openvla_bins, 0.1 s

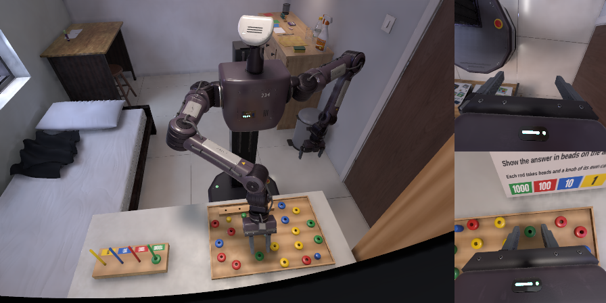R 117 348 854, 7 96 27, -99 9 -7, 45. L 498 27 1440, 1 70 71, 99 -9 8, 110. Base. Camera 1697, -1 -70 -71

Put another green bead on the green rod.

128 132 132 128 128 128 103 128 128 128 128 128 128 255 128 128 128
